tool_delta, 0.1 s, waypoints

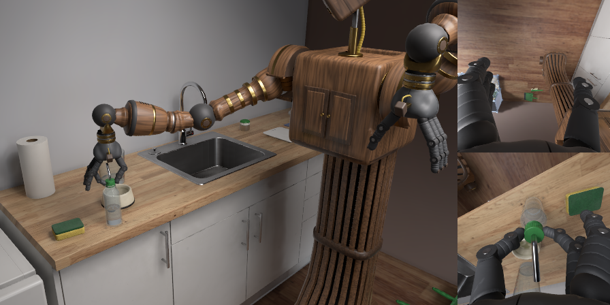R -401 615 1271, -1 100 0, -91 -1 -42, 25, tips 0 -22 144, 23 78 145, 0 20 145, -23 79 144. L 390 323 826, -1 100 0, -70 0 71, 126, tips 0 76 145, 23 -74 147, 0 -74 147, -23 -74 147. Camera 1697, 1 37 93, 100 -2 0

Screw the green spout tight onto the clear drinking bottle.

R499501514502500550486t500523491i500500500m500467485r500500500 L503503500500500500500
